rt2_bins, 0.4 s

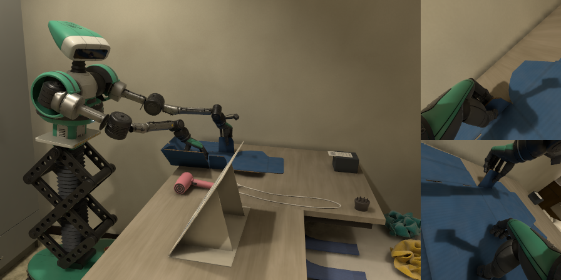R 553 174 817, 1 1 -100, 81 58 1, 76, tips 15 2 125, 21 92 125, 4 93 125, -12 93 121, -28 94 107. L 689 401 862, 8 3 -100, -21 -98 -4, 3, tips 15 -36 124, 21 -54 126, 4 -53 125, -12 -56 122, -27 -60 110. Base. Camera 985 -1706 1462, -18 95 -27, 98 19 3

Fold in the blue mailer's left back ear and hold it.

0 128 128 128 128 128 128 53 126 130 128 128 126 128 127 120 127 128 128 128 128 128 128 127 130 129 128 128 128 255 131 107 116 127 139 121 129 132 124 128 133 128 128 132 128 128 128 128
